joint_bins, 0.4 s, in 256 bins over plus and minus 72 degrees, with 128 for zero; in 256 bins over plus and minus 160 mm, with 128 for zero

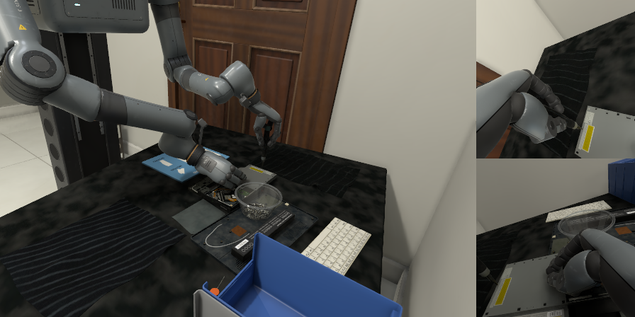R joints 35 13 -81 75 150 44 -26, 470 158 533, 25 74 -63, 95 -32 1, 0, tips 17 42 123, 24 53 126, 6 44 71, -13 41 63. L joints -4 15 -24 103 -24 -86 74, 480 272 620, -4 4 -100, -64 -77 0, 8, tips 17 -35 123, 25 -58 124, 6 -59 124, -14 -43 56. Torso joints 526. Base. Camera 883 -468 960, -50 74 -44, 81 59 7

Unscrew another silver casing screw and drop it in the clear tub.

128 128 128 128 128 128 128 0 128 128 128 128 128 128 128 128 128 128 128 128 141 123 129 116 128 102 158 0 127 128 129 128 128 128 128 128 128 128 128 128 129 128 128 128
